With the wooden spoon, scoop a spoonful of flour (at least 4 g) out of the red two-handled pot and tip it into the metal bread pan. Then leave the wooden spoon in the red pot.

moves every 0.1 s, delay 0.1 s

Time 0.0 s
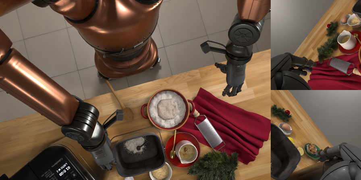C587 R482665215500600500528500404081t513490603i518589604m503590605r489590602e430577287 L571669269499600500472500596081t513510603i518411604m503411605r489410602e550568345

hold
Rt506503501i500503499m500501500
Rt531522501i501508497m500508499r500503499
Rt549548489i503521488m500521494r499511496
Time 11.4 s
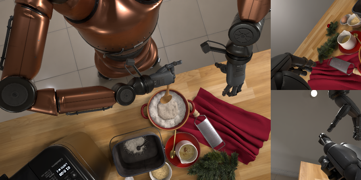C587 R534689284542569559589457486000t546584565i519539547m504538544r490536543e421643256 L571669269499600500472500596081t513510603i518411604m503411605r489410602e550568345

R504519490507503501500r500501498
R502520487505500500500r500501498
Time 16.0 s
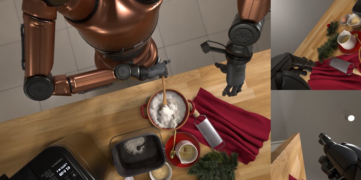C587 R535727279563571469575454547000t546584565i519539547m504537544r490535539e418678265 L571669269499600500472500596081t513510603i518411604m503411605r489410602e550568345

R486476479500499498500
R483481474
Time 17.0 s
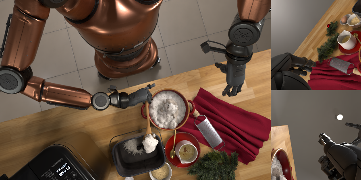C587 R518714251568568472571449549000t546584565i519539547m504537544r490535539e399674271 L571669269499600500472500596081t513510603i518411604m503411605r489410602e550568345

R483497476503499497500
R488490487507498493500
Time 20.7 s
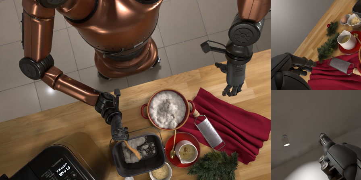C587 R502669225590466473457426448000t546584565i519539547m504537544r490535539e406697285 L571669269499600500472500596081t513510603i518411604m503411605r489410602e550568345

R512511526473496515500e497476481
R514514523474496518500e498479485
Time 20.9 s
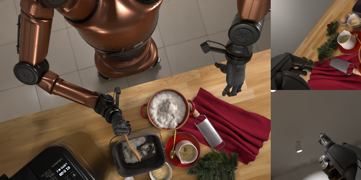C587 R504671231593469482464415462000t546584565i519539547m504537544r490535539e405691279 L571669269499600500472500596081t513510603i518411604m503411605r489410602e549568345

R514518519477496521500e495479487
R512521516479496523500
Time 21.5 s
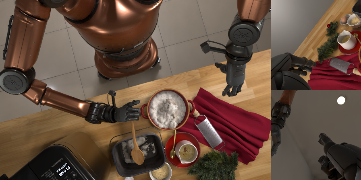C587 R511686243599514499514401507000t546584565i519539547m504537544r490535539e401674270 L571669269499600500472500596081t513510603i518411604m503411605r489410602e550568345

R523522539490492525500e499486495
R527519542492494523500e504496496
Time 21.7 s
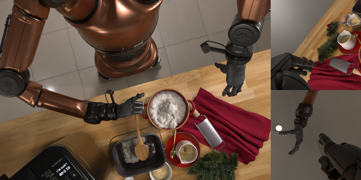C587 R514692249594533503532407518000t546584565i519539547m504537544r490535539e400669268 L571669269499600500472500596081t513510603i518411604m503411605r489410602e550568345

R529516543493496520500e510496493
R529515542493496519500e518491488
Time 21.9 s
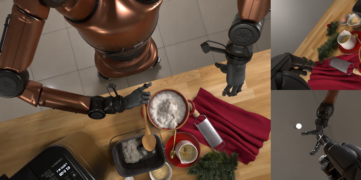C587 R520697258587549505547415526000t546584565i519539547m504537544r490535539e401668267 L571669269499600500472500596081t513510603i518411604m503411605r489410602e550568345

R527518541493496519500e524491486
R525523538493497519500
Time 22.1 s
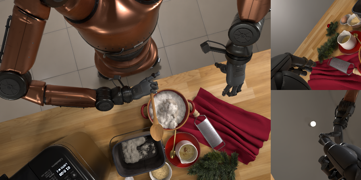C587 R526701268579561504557424532000t546584565i519539547m504537544r490535539e405666265 L571669269499600500472500596081t513510603i518411604m503411605r489410602e550568345

R520532531494498516500
R514541523495498513500
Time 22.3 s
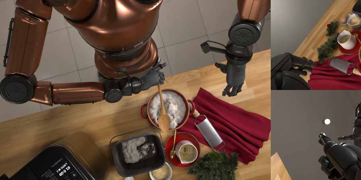C587 R531706276570572502566435537000t546584565i519539547m504537544r490535539e411665262 L571669269499600500472500596081t513510603i518411604m503411605r489410602e550568345

R509546516497498510500
R506544511498499507500
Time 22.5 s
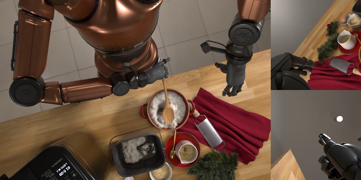C587 R534715281562578500572443540000t546584565i519539547m504537544r490535539e417667261 L571669269499600500472500596081t513510603i518411604m503411605r489410602e550568345

R504536506
R501529502499500501500
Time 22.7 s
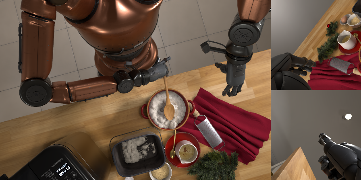C587 R535725284558581499574447542000t546584565i519539547m504537544r490535539e421671261 L571669269499600500472500596081t513510603i518411604m503411605r489410602e550568345

R499523498
R500520497
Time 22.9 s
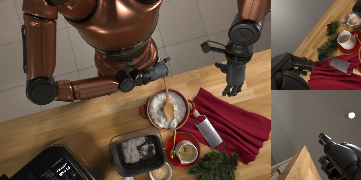C587 R536732284557582499575448542000t546584565i519539547m504537544r490535539e423675263 L571669269499600500472500596081t513510603i518411604m503411605r489410602e550568345

R501515496
R501510495
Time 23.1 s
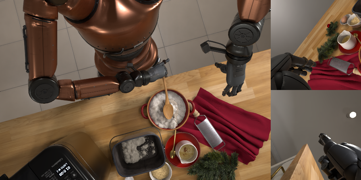C587 R536737283557582499575448542000t546584565i519539547m504537544r490535539e423678264 L571669269499600500472500596081t513510603i518411604m503411605r489410602e550568345

R500505497
hold
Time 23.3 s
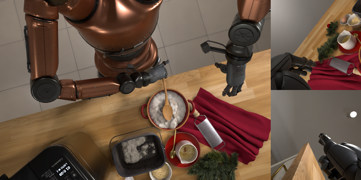C587 R536739282557582499575449542000t546584565i519539547m504537544r490535539e424679264 L571669269499600500472500596081t513510603i518411604m503411605r489410602e550568345

hold
hold
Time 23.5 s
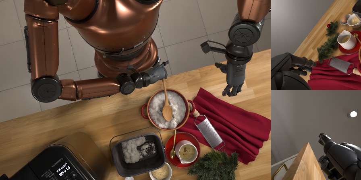C587 R536740282557582499575448542000t546584565i519539547m504537544r490535539e424679264 L571669269499600500472500596081t513510603i518411604m503411605r489410602e550568345

hold
Ri500501498m500502497r499501498
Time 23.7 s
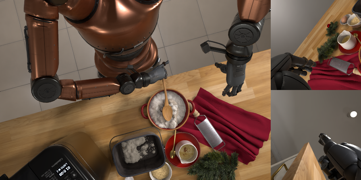C587 R536739282557582499575448542000t546584565i519539547m504537544r490535539e424679264 L571669269499600500472500596081t513510603i518411604m503411605r489410602e550568345

Rt502499501i500499505m500499506r500498507
Rt505498501i500504525m500503528r501501527
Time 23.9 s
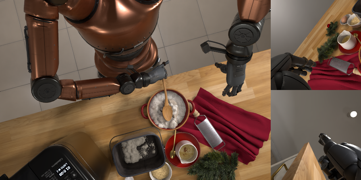C587 R536739282557582499575449542000t546584565i519539547m504537544r490535539e424679264 L571669269499600500472500596081t513510603i518411604m503411605r489410602e550568345

Rt507496502i500521538m500524546r500519544
Rt506497501i499528533m500534540r498535541
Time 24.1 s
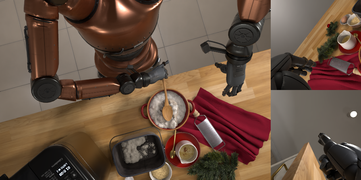C587 R536739282557582499575449542000t548584566i520537555m504535552r490532548e424679264 L571669269499600500472500596081t513510603i518411604m503411605r489410602e550568345

Ri499524516r498536524
Rt502499500i501511505m500516506r499517507
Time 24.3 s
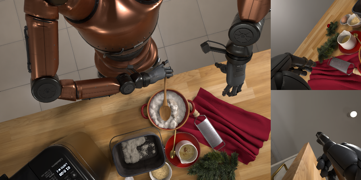C587 R536739282557582499575449542000t552581567i518554583m504554587r490548582e424679264 L571669269499600500472500596081t513510603i518411604m503411605r489410602e550568345

Ri501506501m500506502r500505501
R500499501m500503501r500499500
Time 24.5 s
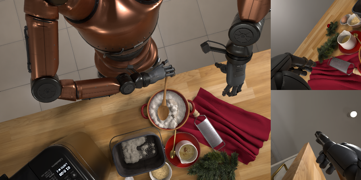C587 R536739282557582499575449542000t553581567i518564587m504568593r489567589e424679264 L571669269499600500472500596081t513510603i518411604m503411605r489410602e550568345

R499499507
R498498515
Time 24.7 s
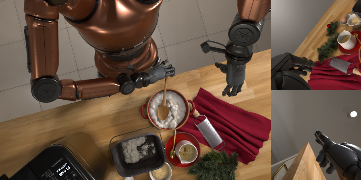C587 R536739282557582499575449542000t554580567i519567588m504570593r489566589e424679264 L571669269499600500472500596081t513510603i518411604m503411605r489410602e550568345

R497496526
R496494534
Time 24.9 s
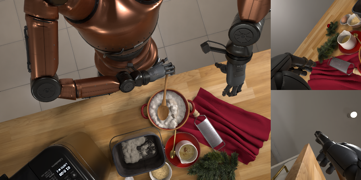C587 R536739285557582499575449542000t554580567i519568588m504571593r489566589e423680265 L571669269499600500472500596081t513510603i518411604m503411605r489410602e550568345

R495489537
R495484536e494505505
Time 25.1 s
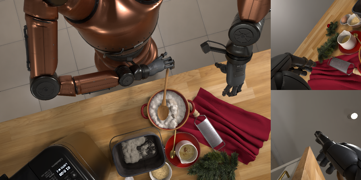C587 R535738292557582499575449542000t554580567i519568588m504571593r489566589e421683267 L571669269499600500472500596081t513510603i518411604m503411605r489410602e550568345

R496484527
R498490513
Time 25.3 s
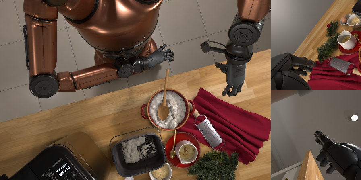C587 R533735300557582498575449542000t554580567i519568588m504571593r489566589e420684268 L571669269499600500472500596081t513510603i518411604m503411605r489410602e550568345

hold
hold
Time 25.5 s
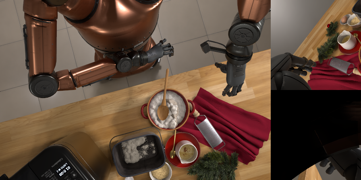C587 R533732304557582498575449542000t554580567i519568588m504571593r489566589e419684268 L571669269499600500472500596081t513510603i518411604m503411605r489410602e550568345

hold
hold
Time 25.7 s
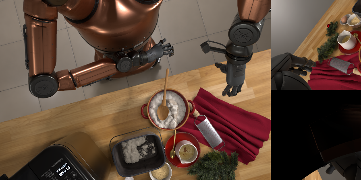C587 R533732304557582499575449542000t554580567i519568588m504571593r489566589e419684268 L571669269499600500472500596081t513510603i518411604m503411605r489410602e550568345

hold
hold
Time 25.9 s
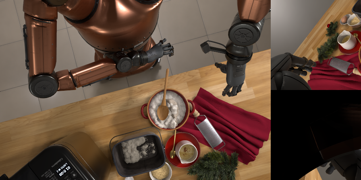C587 R533732304557582499575449542000t554580567i519568588m504571593r489566589e419684268 L571669269499600500472500596081t513510603i518411604m503411605r489410602e550568345

hold
hold
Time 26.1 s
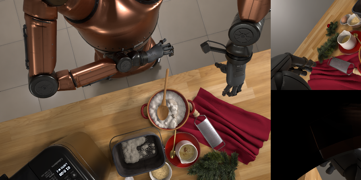C587 R533732304557582499575449542000t554580567i519568588m504571593r489566589e419684268 L571669269499600500472500596081t513510603i518411604m503411605r489410602e550568345

hold
hold
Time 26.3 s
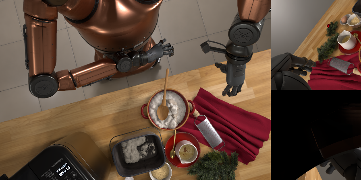C587 R533732303557582499575449542000t554580567i519568588m504571593r489566589e419684268 L571669269499600500472500596081t513510603i518411604m503411605r489410602e550568345

hold
hold
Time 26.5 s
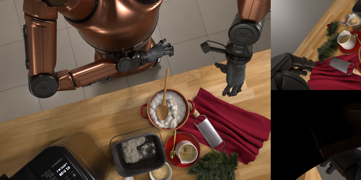C587 R533732303557582499575449542000t554580567i519568588m504571593r489566589e419684268 L571669269499600500472500596081t513510603i518411604m503411605r489410602e550568345

hold
hold
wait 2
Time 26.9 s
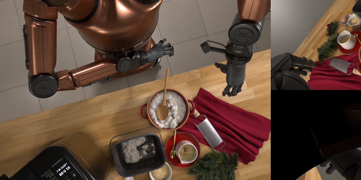C587 R533732303557582499575449542000t554580567i519568588m504571593r489566589e419684268 L571669269499600500472500596081t513510603i518411604m503411605r489410602e550568345

hold
R499499499
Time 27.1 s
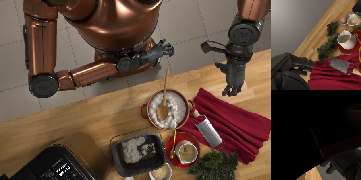C587 R533732303557582499575449542000t554580567i519568588m504571593r489566589e419684268 L571669269499600500472500596081t513510603i518411604m503411605r489410602e550568345

R491493496
R482485491
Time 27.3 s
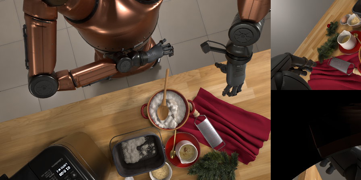C587 R532732303557582499575449542000t554580567i519568588m504571593r489566589e419684268 L571669269499600500472500596081t513510603i518411604m503411605r489410602e550568345

R474476484
R468470478
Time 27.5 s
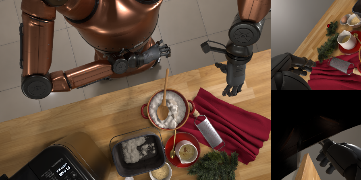C587 R528728301557582499575449542000t554580567i519568588m504571593r489566589e415680267 L571669269499600500472500596081t513510603i518411604m503411605r489410602e550568345

R468468475
R472470475
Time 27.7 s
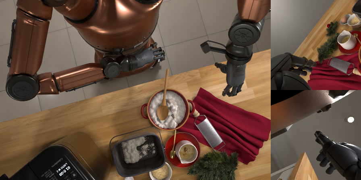C587 R520721295557582498575449542000t554580567i519568588m504571593r489566589e409672265 L571669269499600500472500596081t513510603i518411604m503411605r489410602e550568345

R478478480
R484486485
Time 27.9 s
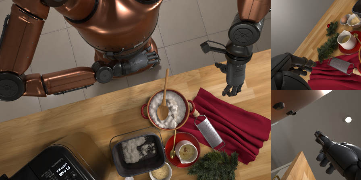C587 R515715290557582498575449542000t554580567i519568588m504571593r489566589e402662265 L571669269499600500472500596081t513510603i518411604m503411605r489410602e550568345

R492493492
hold
